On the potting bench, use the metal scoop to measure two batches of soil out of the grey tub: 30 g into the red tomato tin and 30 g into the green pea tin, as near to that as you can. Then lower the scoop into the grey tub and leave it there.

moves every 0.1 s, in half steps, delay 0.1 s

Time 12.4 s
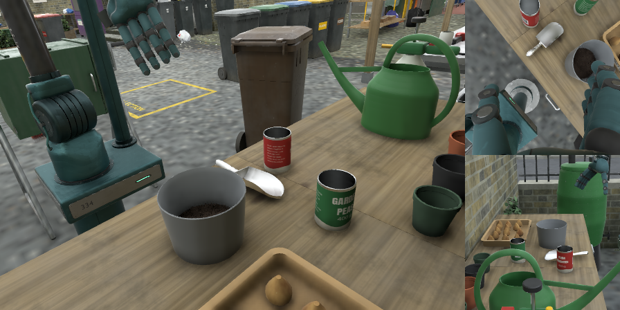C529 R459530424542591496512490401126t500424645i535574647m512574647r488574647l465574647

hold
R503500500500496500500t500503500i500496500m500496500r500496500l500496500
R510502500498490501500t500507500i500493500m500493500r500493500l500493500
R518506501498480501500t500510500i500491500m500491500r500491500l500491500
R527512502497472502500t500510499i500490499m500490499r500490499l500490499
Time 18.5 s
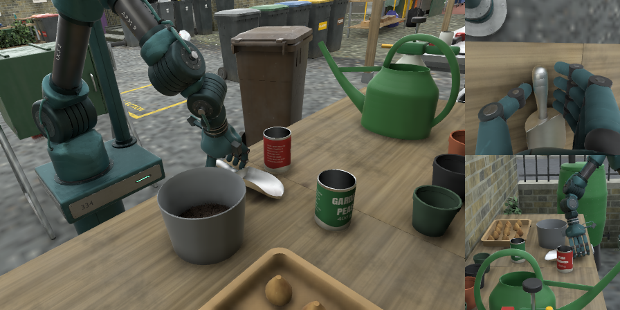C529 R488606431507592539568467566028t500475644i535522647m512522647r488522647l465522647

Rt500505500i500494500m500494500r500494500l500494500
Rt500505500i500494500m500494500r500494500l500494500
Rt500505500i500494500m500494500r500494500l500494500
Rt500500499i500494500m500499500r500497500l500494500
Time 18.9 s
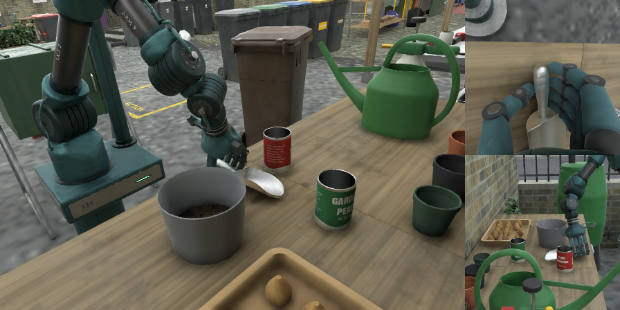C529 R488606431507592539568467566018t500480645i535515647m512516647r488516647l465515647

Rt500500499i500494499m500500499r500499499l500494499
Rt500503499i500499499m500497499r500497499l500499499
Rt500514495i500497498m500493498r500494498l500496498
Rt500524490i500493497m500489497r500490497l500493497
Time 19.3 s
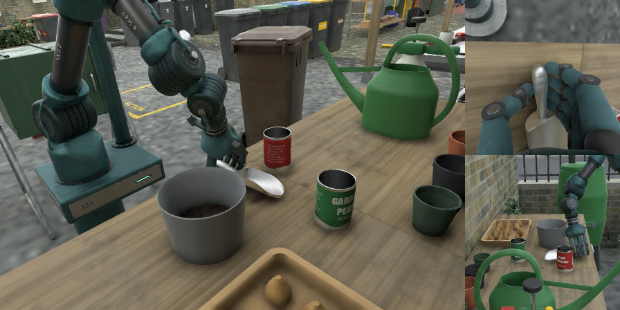C529 R488606431507592539568467566017t500479645i535512647m512515647r488514647l465512647

Rt500529487i500490496m500487496r500489496l500490496
Rt500527487i500489496m500487495r500488496
Rl500490496
R500490500r500488495
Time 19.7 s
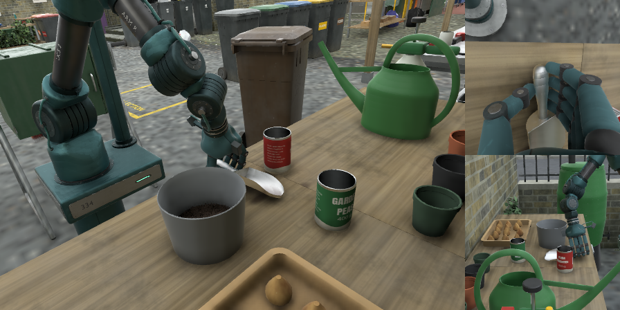C529 R488606431507592539568467566014t500481644i535512647m512515647r488514647l465512647

R500474500
R500454500
R502436499
R500420497
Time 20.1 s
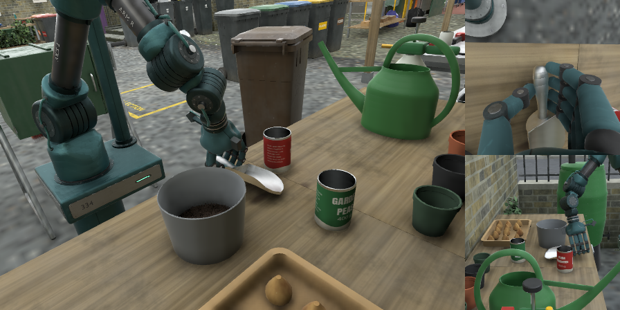C529 R488600431507592539568467565014t500481644i535512647m512514647r488513647l465511647

R499408498
R500410500
R500420500
R500438500
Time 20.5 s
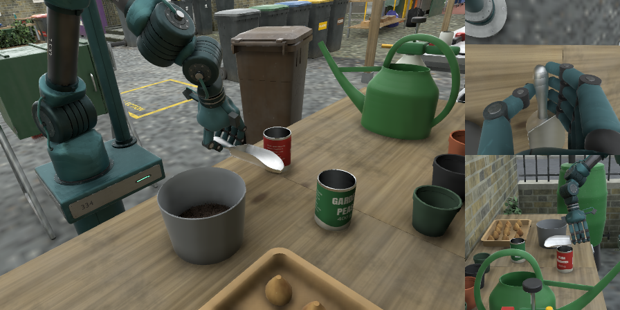C529 R488584431507592539568467566014t500481644i535512647m512514647r488513647l465511647

R500454500
R500472500
R500488500
Rm500486494
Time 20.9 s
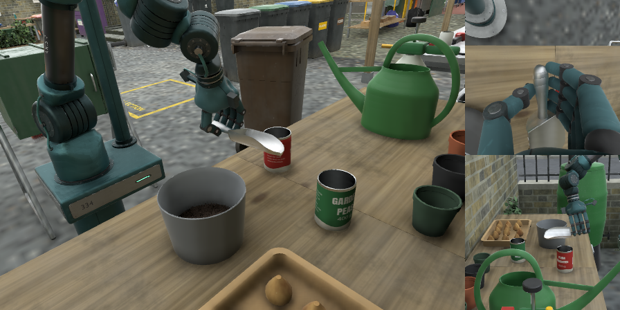C529 R488576431507592539568467566014t500481644i535512647m512514647r488513647l465511647

hold
hold
R502496499500504500500
R503492500502508499500
R505484496503518498500
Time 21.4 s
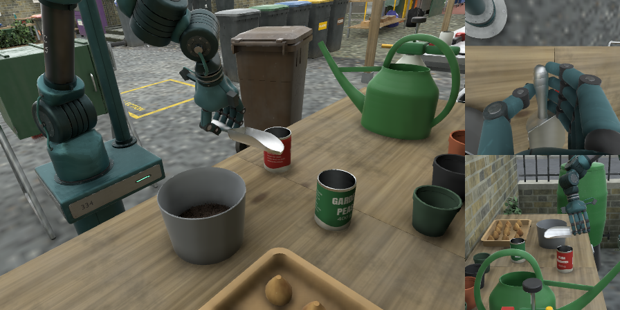C529 R488576431508592539569467564014t500481644i535512647m512514647r488513647l465511647

R505476493506526498500
R507468487509534498500
R510464484510538500500
R511464481513540500500
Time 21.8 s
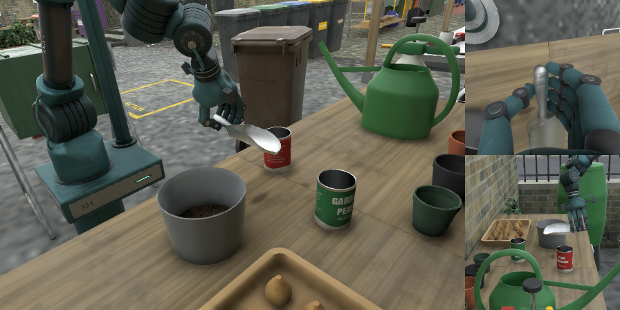C529 R489571430516590541579463550014t500481644i535512647m512514647r488513647l465511647

R511466478516540500500
R511466476517542499500
R512466473517540499500
R510466471517540499500
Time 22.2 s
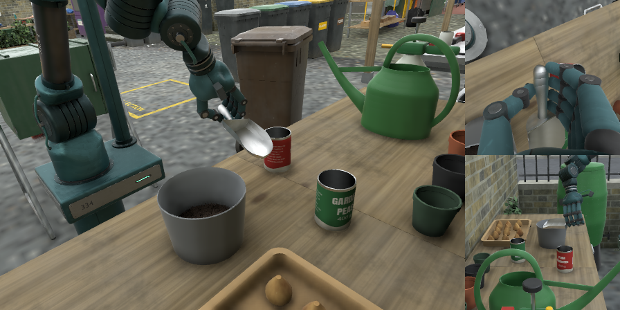C529 R491564426527586544589460523014t500481644i535512647m512514647r488513647l465511647

R512468470519540498500
R511470468519540498500
R511472468520538497500
R508472468519538495500
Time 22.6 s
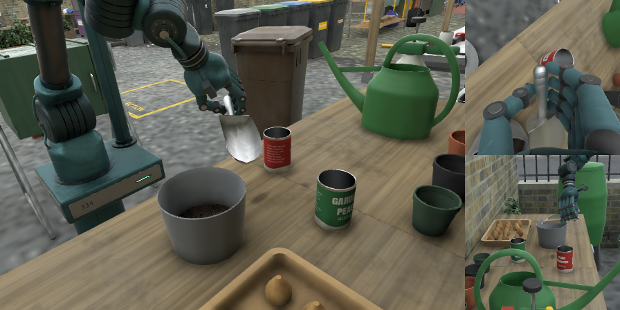C529 R494558420539580546591458494014t500481644i535512647m512514647r488513647l465511647

R508472465521538494500
R507472464521538491500
R507474464521536491500
R504474463521538491500
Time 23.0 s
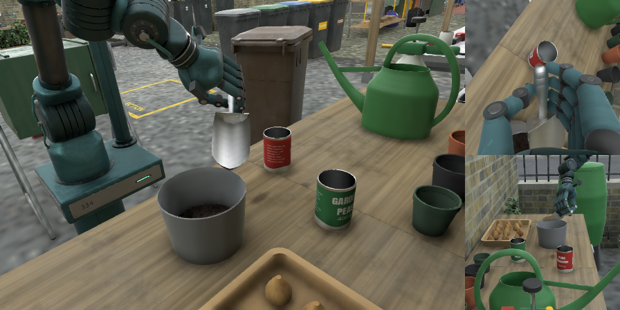C529 R496553413554571545584457467014t500481644i535512647m512514647r488513647l465511647

R503476462521538491500
R502478460521538488500t500525488m500485494r500489496l500491496
R503480462520536487500
R502480460519536485500
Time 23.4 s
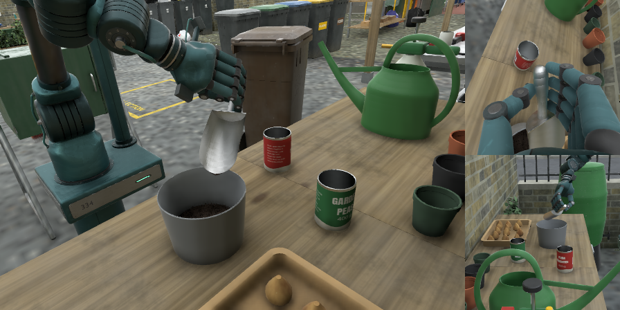C529 R497548406569561539570459441014t500481644i535512647m512514647r488513647l465511647

R502482460519536485500
R498484458520536484500
R498488458519536482500
R496494460519536482500
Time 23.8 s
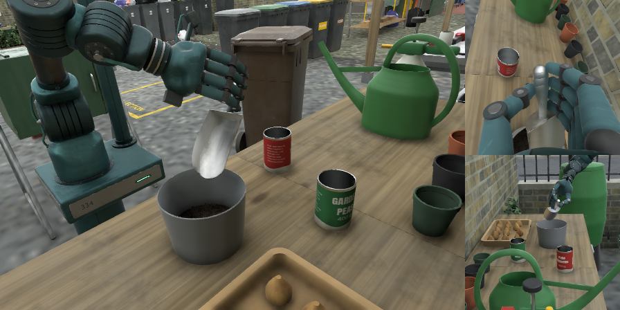C529 R497545398582549528550462422014t500481644i535512647m512514647r488513647l465511646

R495500461518536481500
R494508464518534481500
R492516468517534479500
R490534475518526478500
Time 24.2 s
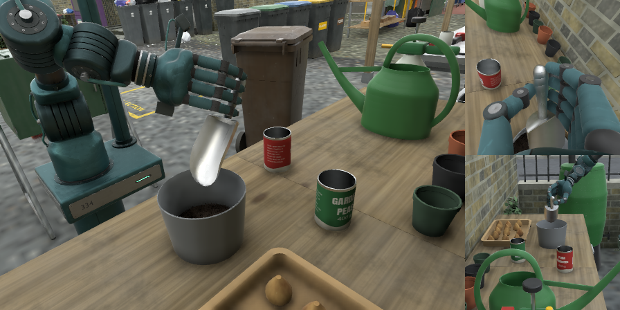C529 R496545390592536513526468409014t500481644i535512647m512514647r488513647l465511646

R484552480520518477500
R482572481518510478500
R483582485513504482500
R488584489510502490500
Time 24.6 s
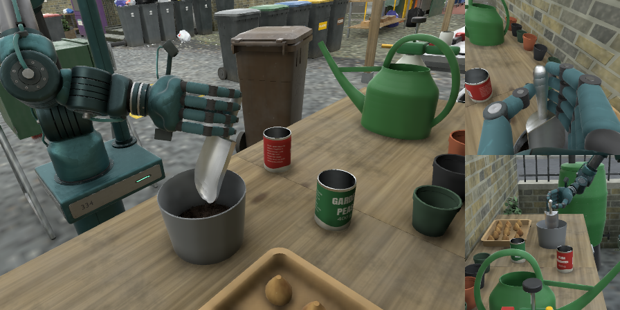C529 R494555386598521506511476403014t500481644i535512647m512514647r488513647l465511646

R493576491503500498500
R495556497495500507500m500484493
R493544495488498514500
R495532497480498523500
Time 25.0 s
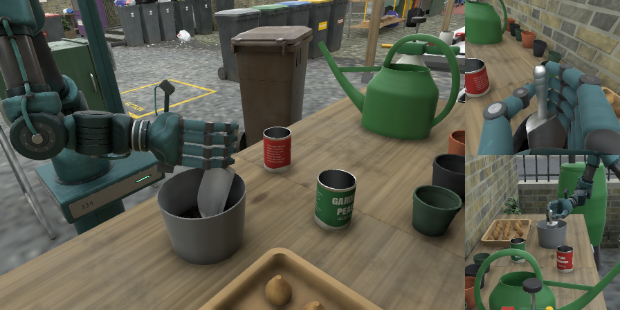C529 R492568385598520505510477403014t500481644i535512647m512514647r488513647l465511646

R496528495477500529500
R493528495474500531500
R489528493475500530500
R491522492477500526500
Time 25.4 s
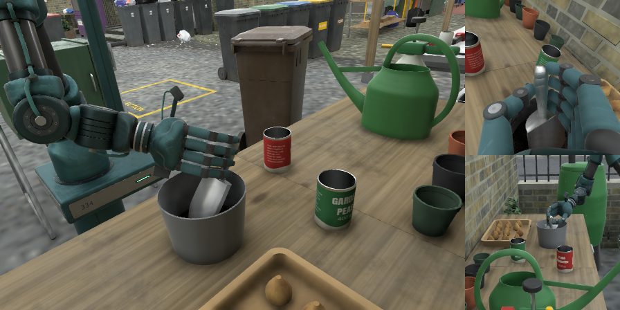C529 R491574384593537502516465408014t500481644i535512647m512514647r488513647l465511646

R498516497480502523500
R502506503482502522500
R507500509479500525500
R513492513477500529500
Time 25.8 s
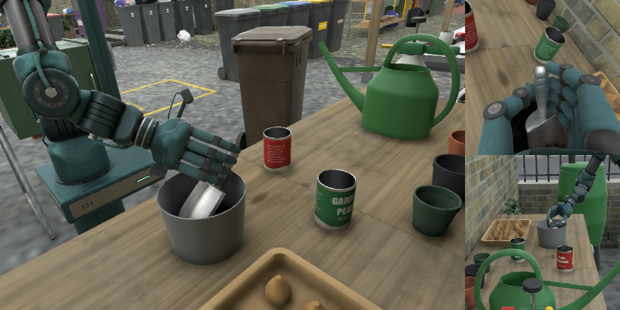C529 R491577384587550496521457412014t500481644i535512647m512514647r488513647l465511646

R519488518474500531500
R523486520472500532500
R523490520471500534500
R525494521472500535500
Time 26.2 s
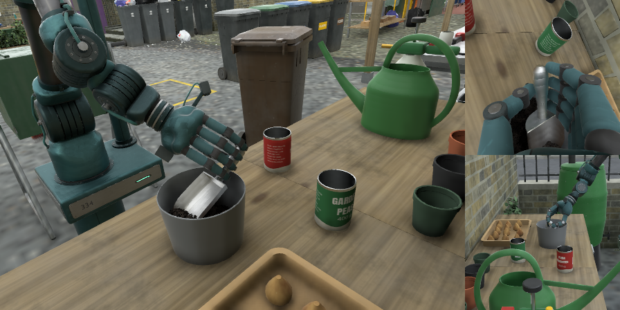C529 R494576387576564487531448420014t500481644i535512647m512514647r488513647l465511646

R528498526470502536500
R532498528469502535500
R532498528471500534500
R527498524472500532500
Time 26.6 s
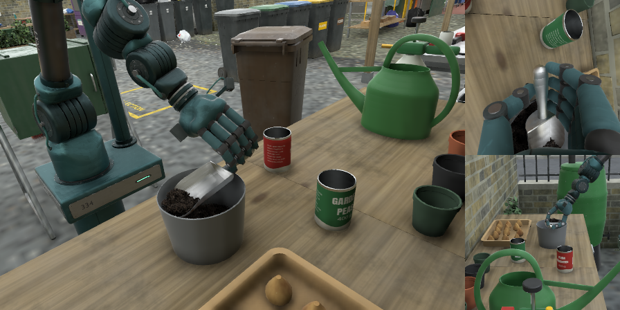C529 R499575391560576474543442431014t500481644i535512647m512514647r488513647l465511646

R522498518474500528500
R516498513479500522500
R509498508487500516500
R504498505
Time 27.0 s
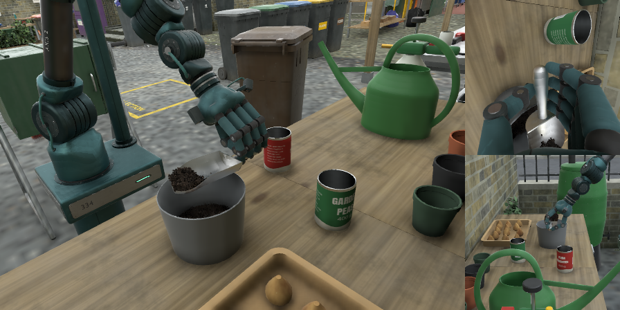C529 R503575394547580462553440440014t500481644i535512647m512514647r488513647l465511646

R502498503497500505500
R500500500
R500500500
hold
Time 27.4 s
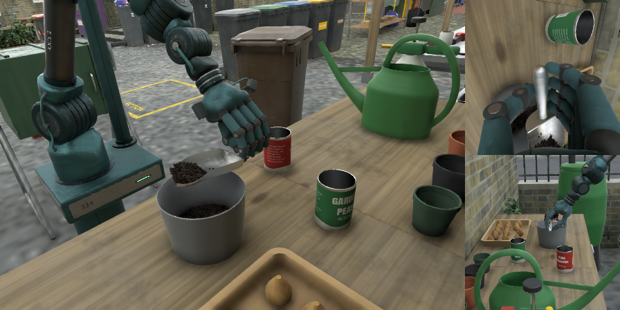C529 R503575395545580461554441441014t500481644i535512647m512514647r488513647l465511646

hold
hold
Ri500489495m500483492l500492497
hold
